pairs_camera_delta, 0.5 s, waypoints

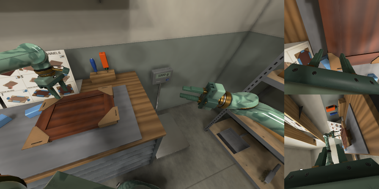R 178 -10 400, -95 -21 21, 0 71 70, 30. L -453 -9 533, -3 74 67, -5 67 -74, 54. Base. Head 12 45. Camera 494, 0 -71 -71

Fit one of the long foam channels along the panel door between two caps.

R: position x=+0 y=+0 z=+0 | L: position x=-126 y=+19 z=-22 rotation rx=+2.9 ry=-27.1 rz=-27.8 | base forward=+0 left=+0 turn_left=+0.0 | head pan=-0.1 tilt=+0.0
